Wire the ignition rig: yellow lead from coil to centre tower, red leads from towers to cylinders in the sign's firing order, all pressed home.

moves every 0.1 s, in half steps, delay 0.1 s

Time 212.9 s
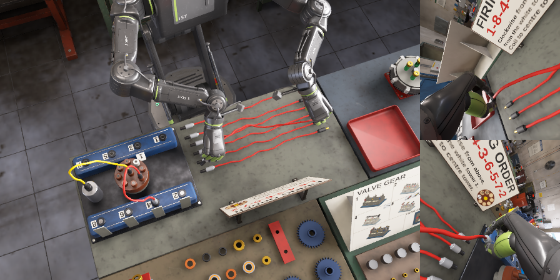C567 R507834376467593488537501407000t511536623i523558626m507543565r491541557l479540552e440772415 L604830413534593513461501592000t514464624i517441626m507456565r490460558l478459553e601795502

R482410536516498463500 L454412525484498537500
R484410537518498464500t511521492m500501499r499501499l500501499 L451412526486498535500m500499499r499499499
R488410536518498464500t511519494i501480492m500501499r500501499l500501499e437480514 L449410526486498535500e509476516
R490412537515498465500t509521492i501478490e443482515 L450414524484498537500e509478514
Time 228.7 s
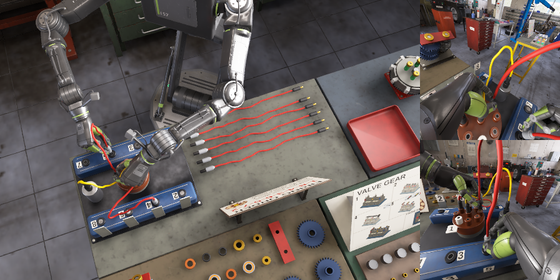C567 R417838382557580481486486402004t515533624i516560626m507545562r490543555l478542551e364797486 L430823355435573522527495596002t515465624i516442626m507455563r490457556l478458551e523805420

hold
hold
hold
R502498506
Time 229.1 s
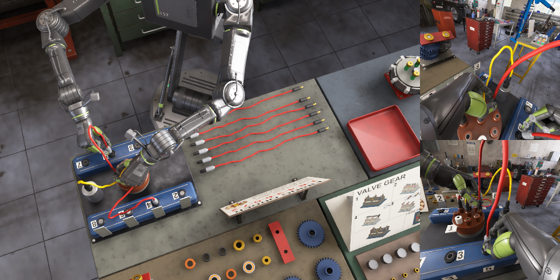C567 R417838382557580481486486402004t515533624i516560626m507545562r490543555l478542551e364798486 L430823355435573522527495596002t515465624i516442626m507455563r490457556l478458551e523805420

R504500509
R503502507
R503504503
R503506501
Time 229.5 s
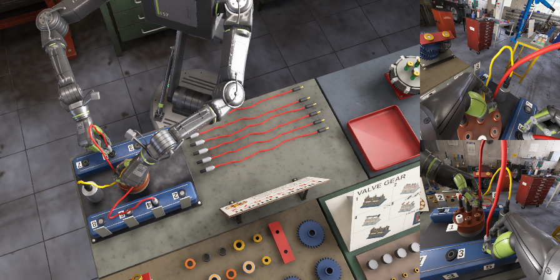C567 R417839383557580481486486402004t515533624i516560626m507545562r490543555l478542551e363798486 L430823355435573522527495596002t515465624i516442626m507455563r490457556l478458551e523805420

R503506501
R503504501
R503504501
R503500501
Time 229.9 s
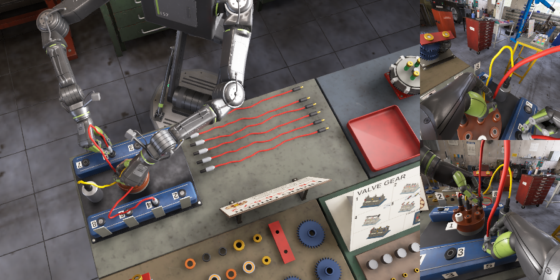C567 R417840383557580481486486402004t515533624i516559626m507545562r490543555l478542551e364798486 L430823355435573522527495596002t515465624i516442626m507455563r490457556l478458551e523805420

hold
hold
hold
R504506498t500514496i502487496 Lt503472488i505527487
R503518497t500518494i503482493 L503512503t505464482i507535480
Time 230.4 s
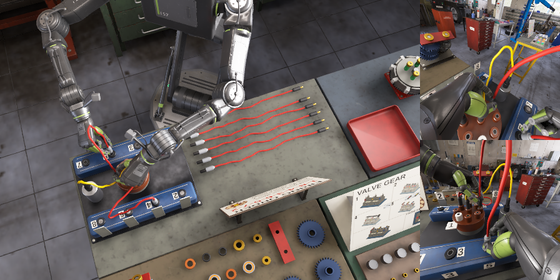C567 R417841383557580481486486402004t515533624i516559626m507545562r490543555l478542551e364799486 L430823355435573522527495596002t515465624i516442626m507455563r490457556l478458551e523805420

R503530501 L506526504t505463481i507536479
R499542507501500502500t500522492i504478491 L507540506
R498542512t501525490i505474489 L510550509t505463481
R500544515t501528488i506470486e499510507 L509554511
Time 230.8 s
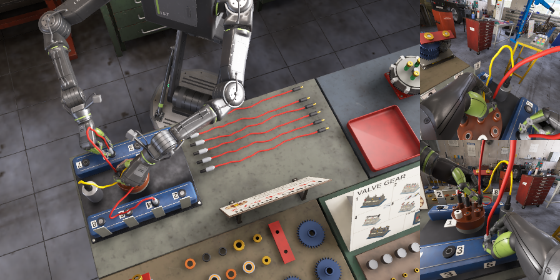C567 R417844383557579480486485402003t516534624i516560626m507545562r490543555l478542551e365801486 L430824355435573521527496596001t515465624i517442626m507455563r490457556l478458551e523806420

R504544509t502529487i507466483 L503554507
R507544501t502531485i508462480 L499554503
R501544497t502532483i508460478 L500556496
R494534496 L506552493
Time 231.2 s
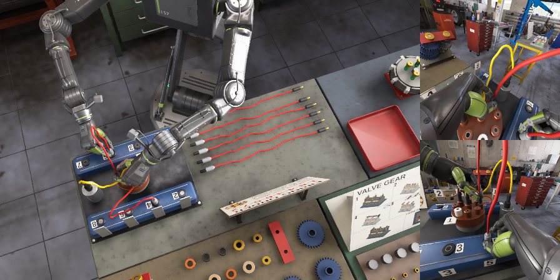C567 R417846383557579478486483402001t517537623i515561626m507545562r490543555l478542551e365802486 L430825355435573520527497596001t516464624i517442626m507455563r490457555l479458550e523807421

R491536499 L514550496
R490534507 L516550502
R494534507 L512550503
R499530507 L509546505
